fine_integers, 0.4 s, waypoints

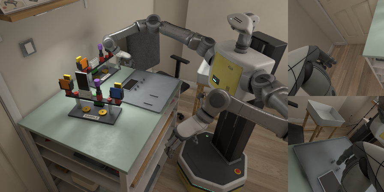R 551 -508 119, -1 -1 -100, -95 30 1, 56, tips 11 2 134, 16 100 135, 6 47 80, -11 43 71. L 604 339 233, 0 0 -100, -100 0 0, 104, tips 9 10 133, 25 -112 135, 6 -113 135, -11 -113 131. Base. Camera 936 763 872, -30 -73 -61, -93 38 0
55073,-50827,11937,18474,-25200,-21,5568,1064,184,13357,1646,10024,13528,622,4722,7999,-1092,4345,7103,60378,33874,23293,22210,-22205,-38,10370,877,993,13309,2488,-11241,13486,649,-11262,13530,-1132,-11320,13130,0,0,0

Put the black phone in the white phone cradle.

52254,-47595,6297,11568,-29179,-156,5580,1099,143,13336,1653,10056,13504,620,4723,8009,-1093,4274,7146,60355,33869,23304,22216,-22210,-49,10370,877,993,13308,2488,-11241,13486,650,-11262,13530,-1132,-11320,13130,-11,5,0
